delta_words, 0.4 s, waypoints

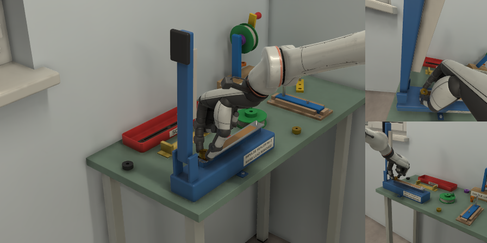R 27 736 1260, -30 94 -17, -50 0 87, 8, tips 19 45 176, 22 85 178, 9 64 89, -14 61 80, -31 59 73. Camera 831, -2 46 89, 100 4 0

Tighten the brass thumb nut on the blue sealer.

R right 2 cw 8 close 8t506521494i504475491m500500500r499500500l501500500
